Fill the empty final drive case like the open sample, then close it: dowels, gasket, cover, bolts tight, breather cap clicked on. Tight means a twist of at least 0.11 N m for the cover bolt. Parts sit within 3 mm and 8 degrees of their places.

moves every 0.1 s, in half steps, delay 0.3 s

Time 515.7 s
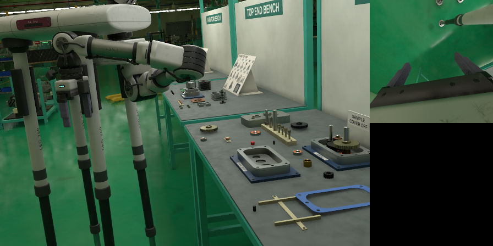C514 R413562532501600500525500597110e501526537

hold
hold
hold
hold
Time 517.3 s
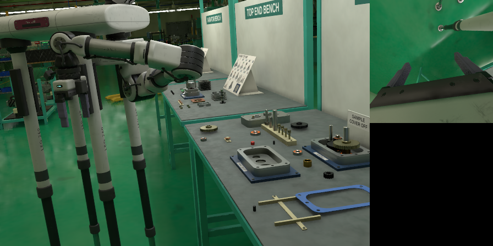C514 R411562532501600500525500597110e499526537

hold
hold
hold
hold
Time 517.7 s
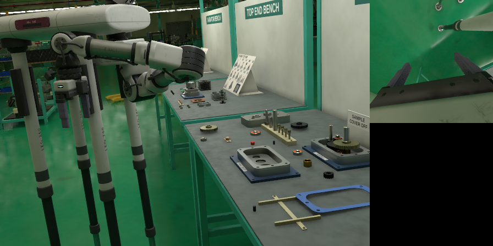C514 R412562531500600500525500597110e499526537

hold
B506498500
B517494500
B524491500
B522492500
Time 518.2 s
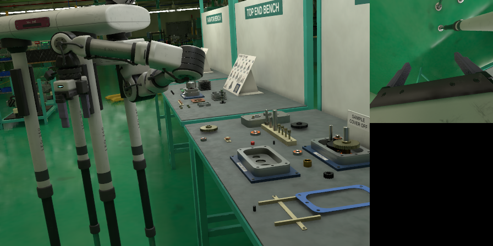C514 R412562531500600500525500597110e499526537

B511496500
hold
hold
hold
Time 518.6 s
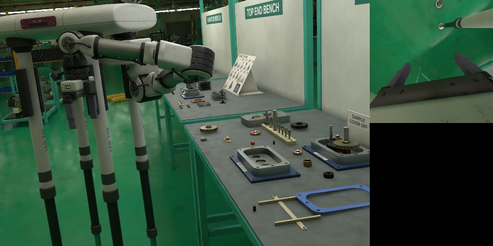C514 R420562526500600500525500597110e507526532

hold
hold
hold
B499501500
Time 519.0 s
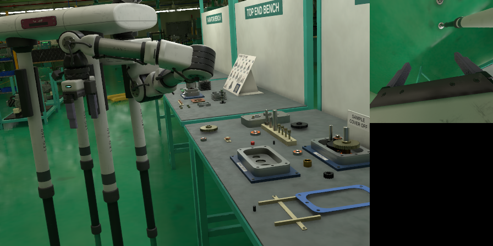C514 R420562526500600500525500597110e507526532

B491504500
B480509500
B475513500
B480511500
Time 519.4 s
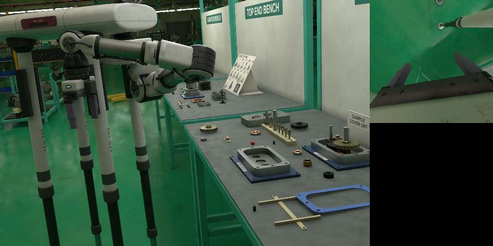C514 R420562526500600500525500597110e506526533

hold
hold
hold
hold
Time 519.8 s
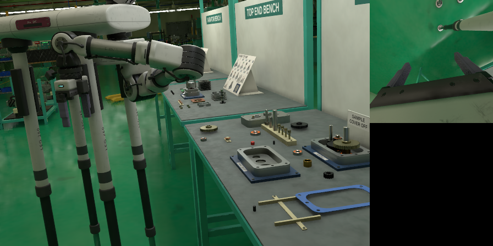C514 R412562533501600500525500597110e499526538

hold
hold
hold
hold
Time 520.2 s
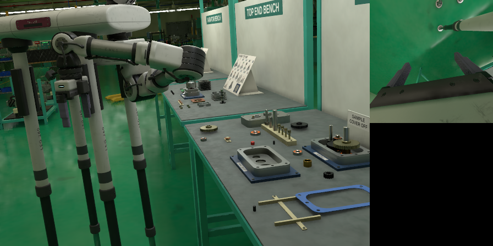C514 R412562533500600500525500597110e500526538

hold
B506497500
B516493500
B523490500
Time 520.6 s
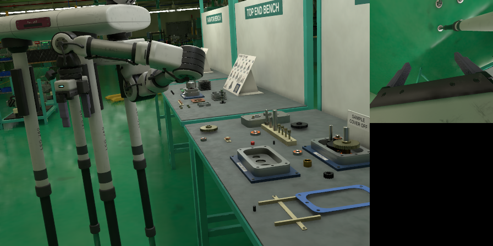C514 R412562533500600500525500597110e500526538

B520491500
hold
hold
hold
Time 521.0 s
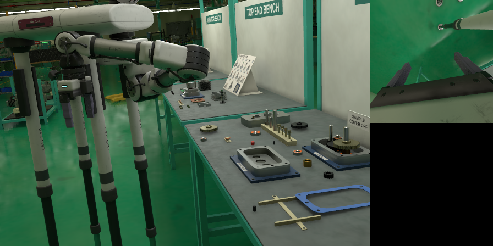C514 R417562529500600500525500597110e504526534

hold
hold
hold
hold
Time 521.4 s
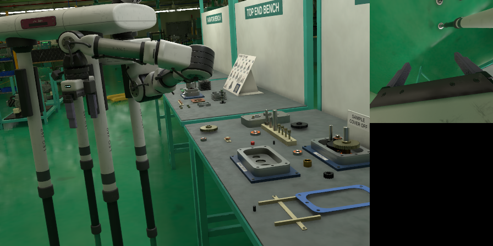C514 R419562527500600500525500597110e506526533

B498501500
B490506500
B481512500
B479513500
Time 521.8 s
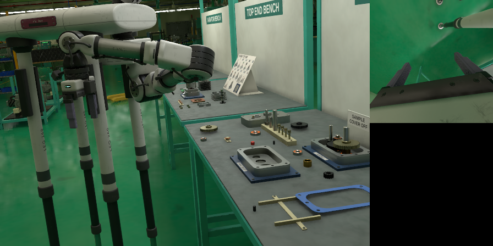C514 R419562527500600500525500597110e506526533

B487508500
hold
hold
hold
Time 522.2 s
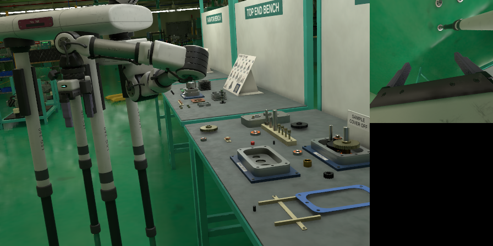C514 R413562534501600500525500597110e500526539

hold
hold
hold
B502499500
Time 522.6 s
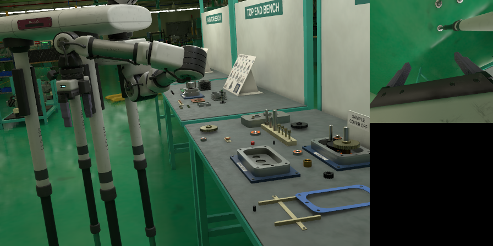C514 R413562533500600500525500597110e500526539

B509493500
B517488500
B519487500
B512492500
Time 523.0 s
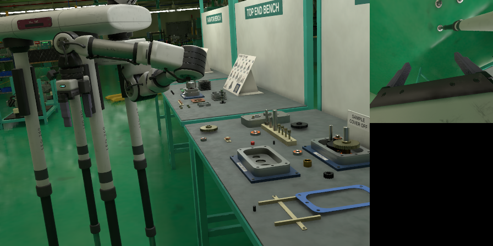C514 R413562533500600500525500597110e501526539

hold
hold
hold
hold
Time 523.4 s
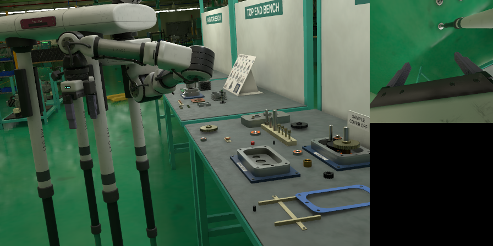C514 R419562526500600500525500597110e506526533

hold
hold
hold
B494503500
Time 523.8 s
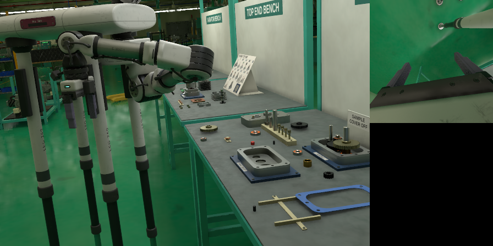C514 R418562527500600500525500597110e506526533

B485509500
B479512500
B484509500
hold
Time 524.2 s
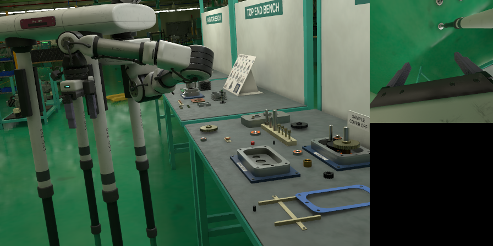C514 R418562528500600500525500597110e505526533

hold
hold
hold
hold
